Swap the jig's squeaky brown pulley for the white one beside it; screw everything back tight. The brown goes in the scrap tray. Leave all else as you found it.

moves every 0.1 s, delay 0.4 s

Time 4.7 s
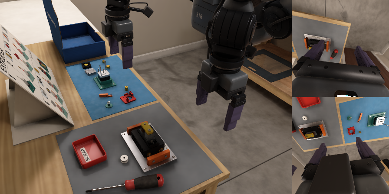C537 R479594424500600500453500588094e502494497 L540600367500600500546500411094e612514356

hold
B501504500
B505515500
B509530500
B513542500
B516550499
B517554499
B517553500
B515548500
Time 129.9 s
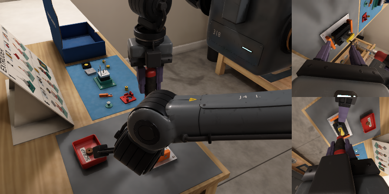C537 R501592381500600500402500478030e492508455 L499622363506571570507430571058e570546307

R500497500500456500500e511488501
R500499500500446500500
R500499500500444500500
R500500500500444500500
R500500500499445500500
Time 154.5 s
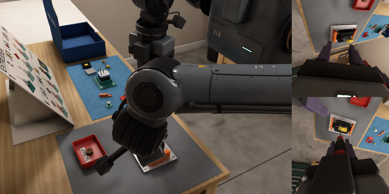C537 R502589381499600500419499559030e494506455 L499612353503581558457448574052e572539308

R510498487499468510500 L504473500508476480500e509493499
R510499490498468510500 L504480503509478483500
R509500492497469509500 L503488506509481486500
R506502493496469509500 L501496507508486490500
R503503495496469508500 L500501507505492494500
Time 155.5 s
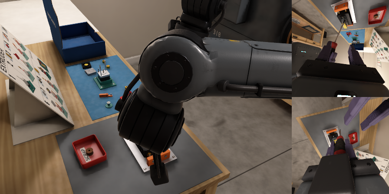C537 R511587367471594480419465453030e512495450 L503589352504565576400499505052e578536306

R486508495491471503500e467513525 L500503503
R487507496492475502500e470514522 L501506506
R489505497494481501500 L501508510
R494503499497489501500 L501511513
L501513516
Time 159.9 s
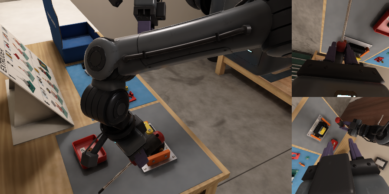C537 R498572390497581441488441420050e494495505 L495623352526595520439499579028e547526330

L497524498498512508500
L498522499499507505500e501517492
L499519499e499520493
L500515500500501501500
L500510500
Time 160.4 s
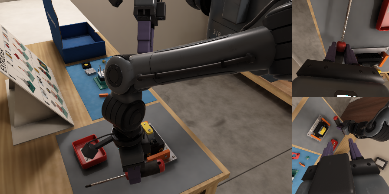C537 R498573390497581441488441420050e494495505 L491637349504600501480500598028e550533324

L500506500500500500522
hold
hold
hold
hold
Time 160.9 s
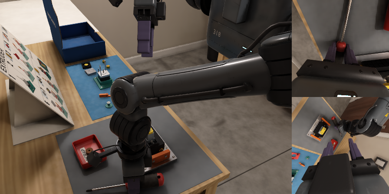C537 R498572390497581441488441420050e494495505 L491647349500600500486500599028e549541321

L500500500
hold
hold
hold
hold
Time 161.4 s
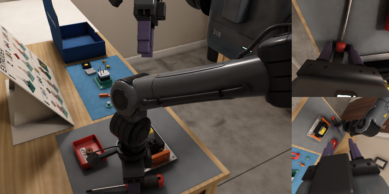C537 R498573391497581441488441420050e494495505 L490648349500600500486500599050e549541322

L500493500
L500485500
L500478500
L500473500
L500467500
L500463500
L499462500
L500463500
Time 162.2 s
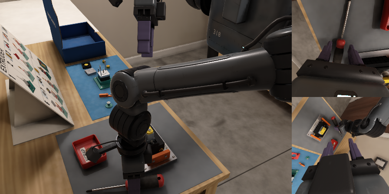C537 R498572390497581441488441420050e494495505 L491642349500600500486500599050e551538321

L500468500
L500475500e505484505
L500486500
hold
hold
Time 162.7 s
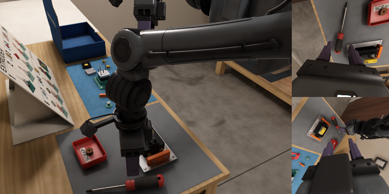C537 R498572390497581441488441420050e494495505 L490622349500600500486500599050e555528322

hold
hold
hold
hold
hold
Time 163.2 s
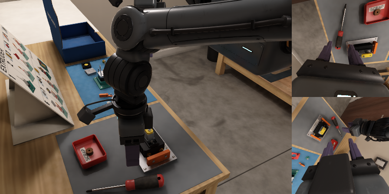C537 R498572390497581441488441420050e494495505 L491615349500600500486500599050e557523323

hold
hold
hold
hold
hold
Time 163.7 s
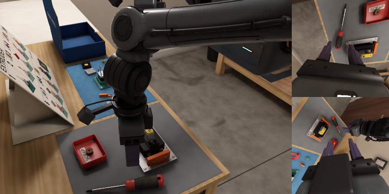C537 R498572390497581441488441420050e494495505 L491615349500600500486500599050e557523323

done
